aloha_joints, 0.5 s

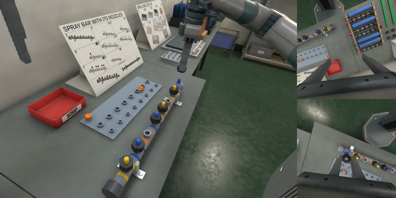R joints 93 62 -75 118 -81 104 -150, 504 -348 166, 0 0 -100, -45 89 0, 33. L joints 125 37 -103 92 -62 97 -126, 594 220 320, 0 0 -100, 0 100 0, 128. Torso joints 564. Base. Camera 243 244 470, 45 -65 -61, -77 -63 10
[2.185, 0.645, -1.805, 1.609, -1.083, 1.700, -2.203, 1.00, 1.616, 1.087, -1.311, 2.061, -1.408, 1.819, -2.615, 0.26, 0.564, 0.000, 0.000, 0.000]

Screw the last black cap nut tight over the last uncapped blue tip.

[2.185, 0.645, -1.805, 1.609, -1.083, 1.701, -2.203, 1.00, 1.547, 1.105, -1.331, 2.087, -1.470, 1.762, -2.629, 0.18, 0.564, 0.000, 0.000, 0.000]
